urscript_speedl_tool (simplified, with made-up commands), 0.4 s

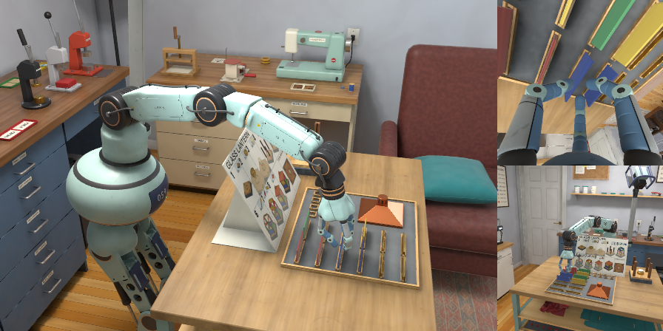R 250 853 1141, 22 97 -5, 94 -22 -25, 24, tips 0 -19 147, 17 10 147, -18 10 146. Base. Camera 1780, 0 48 88, 100 0 0

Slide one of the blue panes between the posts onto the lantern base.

speedl(in_tool([0.002, -0.009, 0.043, 0.00, 0.00, 0.00]), a=5)
rq_move(220)
set_thumb([0.000, 0.003, 0.000])
set_index([0.001, -0.002, 0.000])
set_middle([0.005, -0.003, 0.000])
set_base([0.000, 0.000, 0.000])
